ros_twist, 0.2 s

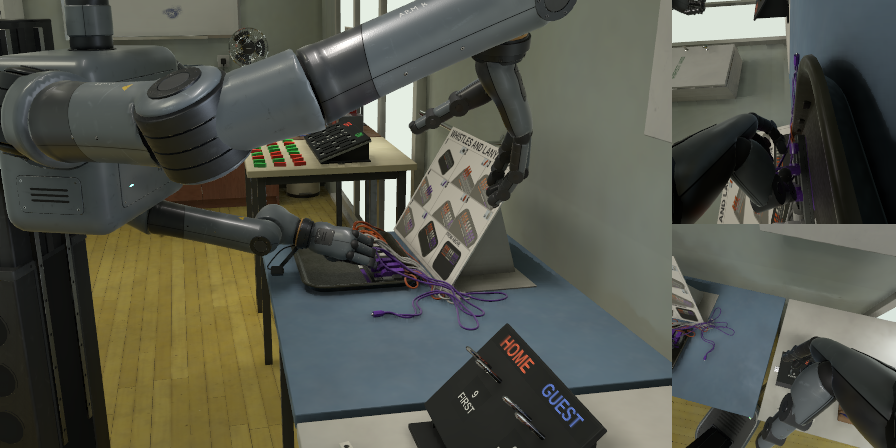R 589 -138 385, -62 24 -75, 78 15 -61, 96, tips 17 -13 122, 29 106 123, 6 107 125, -18 107 121. L 407 400 38, 66 55 -52, -74 61 -28, 9, tips 17 -28 108, 26 -65 109, 6 -44 73, -13 -40 65. Base. Camera 597 -975 558, -18 94 -30, 98 18 -1

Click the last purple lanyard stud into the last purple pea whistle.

right_twist: {linear: {x: 0.000, y: 0.000, z: 0.000}, angular: {x: 0.00, y: 0.00, z: 0.00}}
right_gripper: {position: 0.096}
right_thumb: {thumb_x: 0.000, thumb_y: 0.000, thumb_z: 0.000}
right_index: {index_x: 0.000, index_y: 0.000, index_z: 0.000}
right_middle: {middle_x: 0.000, middle_y: 0.000, middle_z: 0.000}
right_ring: {ring_x: 0.000, ring_y: 0.000, ring_z: 0.000}
left_twist: {linear: {x: -0.026, y: -0.085, z: 0.050}, angular: {x: -0.23, y: 0.27, z: -0.15}}
left_gripper: {position: 0.009}
left_thumb: {thumb_x: 0.000, thumb_y: 0.000, thumb_z: 0.000}
left_index: {index_x: 0.000, index_y: 0.000, index_z: 0.000}
left_middle: {middle_x: 0.000, middle_y: 0.000, middle_z: 0.000}
left_ring: {ring_x: 0.000, ring_y: 0.000, ring_z: 0.000}
cmd_vel: {linear: {x: 0.000, y: 0.000}, angular: {z: 0.00}}
